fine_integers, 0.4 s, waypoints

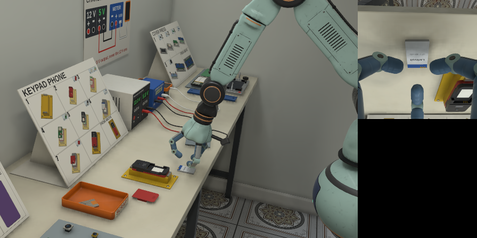R 462 88 33, 22 5 -97, 33 94 12, 38, tips 0 -29 132, 23 13 132, -22 13 131. Base. Camera 17 1185 654, 37 -85 -38, -90 -44 9
46165,8766,3339,5105,28838,1229,3765,0,-2857,13218,2273,1296,13152,-2237,1275,13102,0,0,0

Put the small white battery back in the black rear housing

46130,8696,3120,5111,28856,1185,4594,0,-3098,13283,2676,1515,13289,-2733,1520,13277,2,2,0
